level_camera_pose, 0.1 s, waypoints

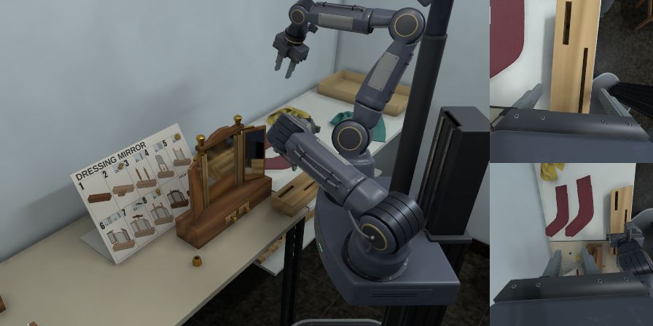R 131 550 1451, -20 94 28, 71 33 -62, 38. L 232 901 1350, 19 95 24, 77 0 -63, 110. Base. Camera 983, 0 54 84, 100 0 0
R533638613480594528571533438038 L558725587519595524577500437110 B500500500

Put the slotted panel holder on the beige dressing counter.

R533637613 L559729589519595524578500437110
